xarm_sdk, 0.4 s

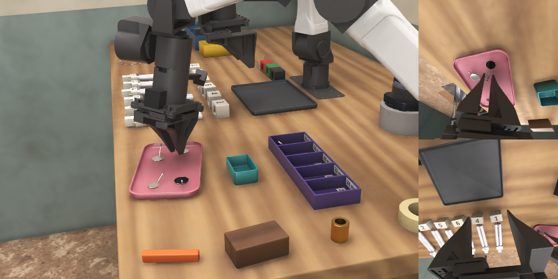R 268 -195 117, -3 0 -100, -5 100 0, 75. L 451 10 24, 19 8 -98, -75 66 -9, 15. Camera 529 770 368, -16 -90 -40, -98 20 -5
right.set_servo_cartesian([268.4, -195.4, 116.5, 179.8, -1.5, -176.9])
right.set_gripper_position(850)
left.set_servo_cartesian([451.2, 9.8, 23.5, -174.5, 10.9, -130.1])
left.set_gripper_position(167)

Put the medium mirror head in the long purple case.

right.set_servo_cartesian([268.5, -195.3, 116.6, 179.8, -1.5, -176.9])
left.set_servo_cartesian([451.4, 9.7, 25.1, -174.4, 10.9, -130.1])
left.set_gripper_position(0)
